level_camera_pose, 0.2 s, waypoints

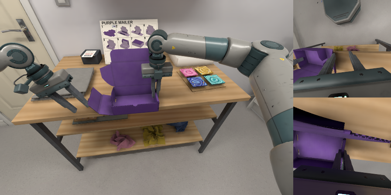R 45 417 477, 1 100 0, 99 -1 12, 9. L -289 398 376, 36 93 7, -92 37 -16, 56. Base. Camera 461, 0 67 74, 100 0 0
R511604369501600500599499512009 L428600344536593507408537484056 B500500500

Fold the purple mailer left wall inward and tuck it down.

R511605369500600500599500513000 L435591350522598503403522487056
